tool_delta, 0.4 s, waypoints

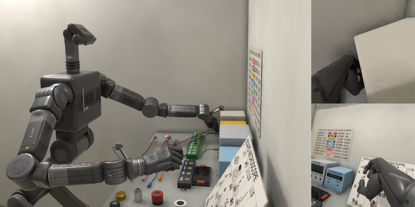R 54 401 901, 67 54 50, 69 -71 -16, 9, tips 18 30 107, 18 64 108, 6 43 74, -10 41 66, -21 39 59. L 360 555 1689, 39 92 7, -18 15 -97, 0, tips 15 -37 105, 18 -57 108, 7 -45 63, -10 -43 56, -22 -42 51. Base. Camera 1339, -1 21 98, 100 5 0

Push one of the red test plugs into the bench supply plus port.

R500500501500500500499t500500500i500500500m500500500r500500500l501500499 L499500500500500500500t501496498i501505498m500500500r499500499l500500500
